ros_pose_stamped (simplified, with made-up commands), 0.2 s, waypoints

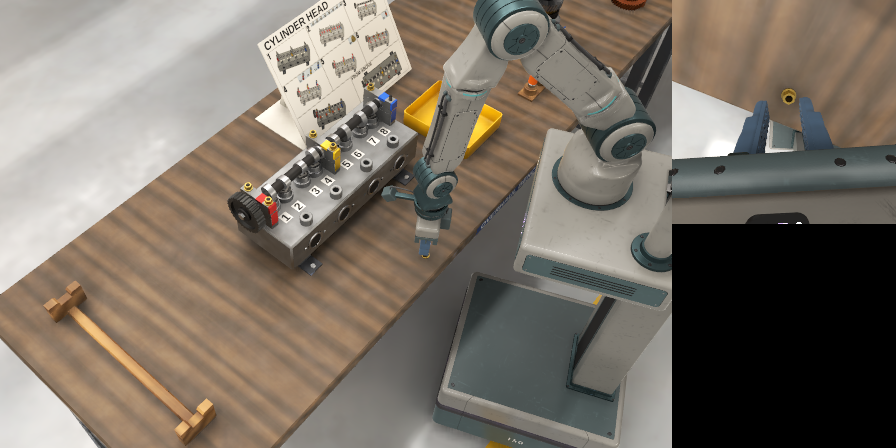R 360 177 54, -1 -1 -100, 16 -99 1, 29. Base. Camera 246 1096 1312, 20 -57 -80, -94 -33 0
pose: {position: {x: 0.3597, y: 0.1770, z: 0.0535}, orientation: {x: 0.997, y: 0.081, z: -0.006, w: 0.004}}
gripper: {position: 0.0292}
base: {forward: 0.0000, left: 0.0000, turn_left: 0.000}

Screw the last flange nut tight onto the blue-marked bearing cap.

pose: {position: {x: 0.3599, y: 0.1774, z: 0.0467}, orientation: {x: 0.996, y: 0.092, z: -0.002, w: 0.003}}
base: {forward: 0.0002, left: 0.0000, turn_left: 0.000}
